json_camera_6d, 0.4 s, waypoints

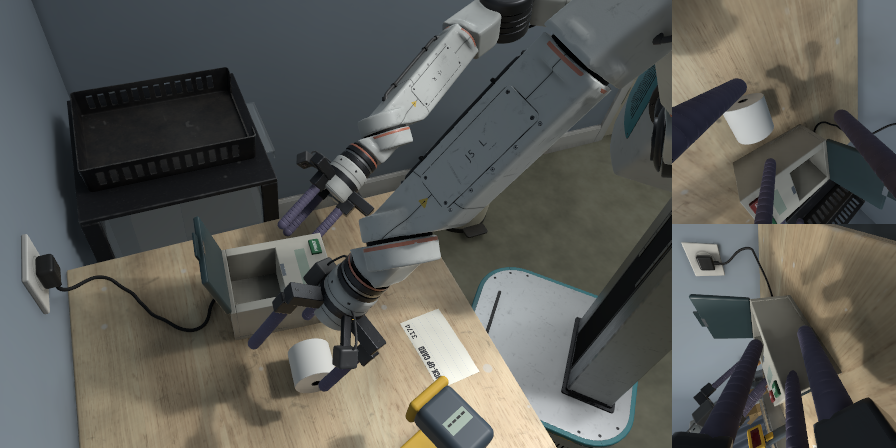R -73 16 954, -66 74 -13, -32 -12 94, 50. L -55 172 781, -53 64 56, -81 -20 -55, 116. Camera 1694, 5 -65 -76
{"right": {"position": [-0.073, 0.016, 0.954], "rotation": [-0.677, -0.663, -0.318, -0.319, -0.124, 0.939], "gripper": 0.050}, "left": {"position": [-0.055, 0.172, 0.781], "rotation": [0.238, 0.747, -0.621, -0.814, -0.195, -0.547], "gripper": 0.116}}

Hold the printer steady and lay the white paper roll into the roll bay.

{"right": {"position": [-0.073, 0.019, 0.958], "rotation": [-0.681, -0.656, -0.326, -0.316, -0.139, 0.939], "gripper": 0.049}, "left": {"position": [-0.056, 0.175, 0.784], "rotation": [0.238, 0.748, -0.620, -0.815, -0.194, -0.546], "gripper": 0.116}}
